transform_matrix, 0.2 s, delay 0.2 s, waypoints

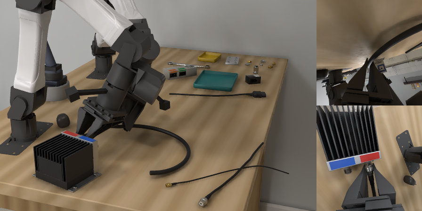R 247 -380 52, -41 -15 -90, -88 31 35, 19. L 316 -233 30, -20 -70 -69, 72 -58 38, 9. Camera 636 -1279 510, -21 91 -36, 97 23 1
right matrix: -0.227 -0.884 -0.409 0.247 -0.938 0.311 -0.151 -0.380 0.260 0.349 -0.900 0.052; gripper: 0.019
left matrix: 0.666 0.719 -0.200 0.316 0.418 -0.582 -0.698 -0.233 -0.618 0.381 -0.688 0.030; gripper: 0.009

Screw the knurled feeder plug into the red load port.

right matrix: -0.297 -0.940 -0.168 0.247 -0.913 0.331 -0.238 -0.380 0.279 0.082 -0.957 0.052; gripper: 0.015
left matrix: 0.664 0.721 -0.199 0.316 0.422 -0.581 -0.696 -0.233 -0.618 0.378 -0.690 0.030; gripper: 0.005
